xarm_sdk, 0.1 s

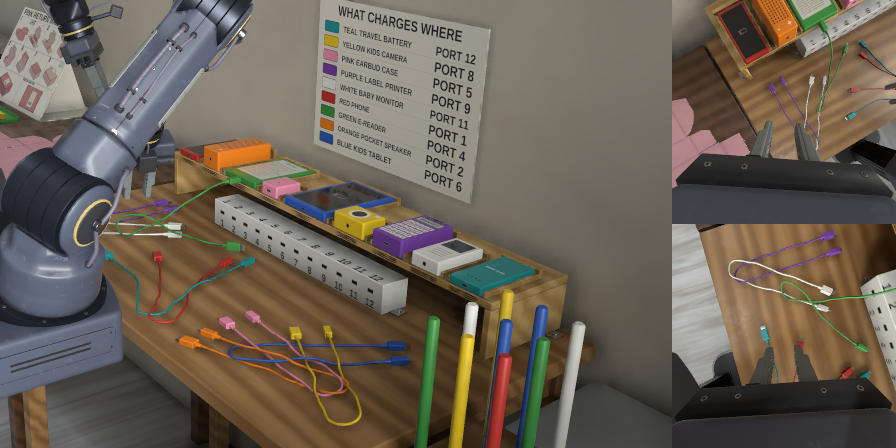R 371 161 143, 9 37 -93, 98 -22 0, 28. L 450 438 262, 28 -20 -94, -58 -81 0, 30. Base. Camera -403 -1260 696, 62 70 -35, 76 -65 5
right.set_servo_cartesian([370.8, 161.2, 142.8, 179.8, -22.2, 77.3])
right.set_gripper_position(217)
left.set_servo_cartesian([450.4, 437.7, 261.7, -179.9, -20.2, -35.5])
left.set_gripper_position(235)
base.move(0.0, 0.0, 0.0)

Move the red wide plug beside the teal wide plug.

right.set_servo_cartesian([393.1, 136.8, 113.6, 179.8, -22.2, 68.5])
left.set_servo_cartesian([450.4, 437.9, 261.6, -179.9, -20.2, -35.5])
